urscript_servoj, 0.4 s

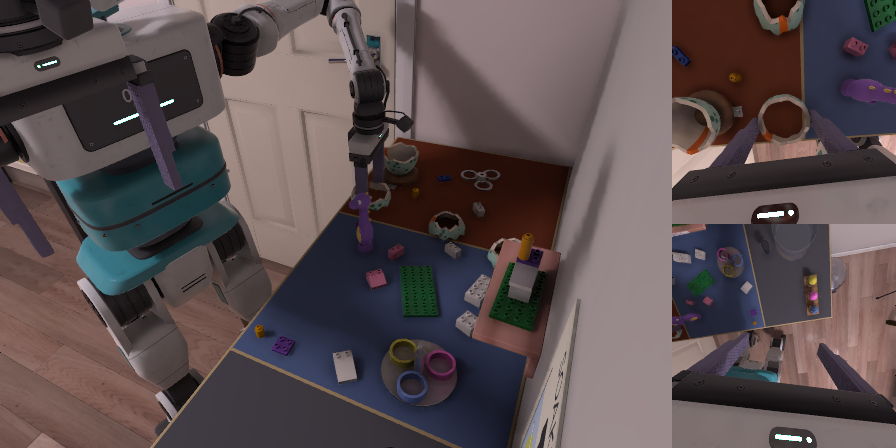R joints 141 33 -108 95 133 -99 58, 390 -153 1212, 0 0 -100, 0 -100 0, 128. L joints 61 104 -89 134 76 -67 55, 240 410 849, 0 0 -100, 36 -93 0, 93. Torso joints 381. Base. Camera 829 -240 1472, -58 52 -63, 71 70 -8
servoj([2.4656, 0.5833, -1.8878, 1.6648, 2.3131, -1.7223, 1.0185]) # right
rq_move(0) # right
servoj([1.0690, 1.8074, -1.5463, 2.3463, 1.3198, -1.1638, 0.9639]) # left
rq_move(70) # left
set_torso([0.381])
set_base([0.000, 0.000, 0.0000])

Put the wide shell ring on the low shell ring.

servoj([2.4611, 0.5880, -1.8912, 1.6794, 2.3079, -1.7107, 1.0231]) # right
servoj([1.2494, 1.8703, -1.4810, 2.2546, 1.5077, -1.3425, 1.0535]) # left
rq_move(73) # left
set_torso([0.386])
set_base([0.000, 0.000, -0.0001])
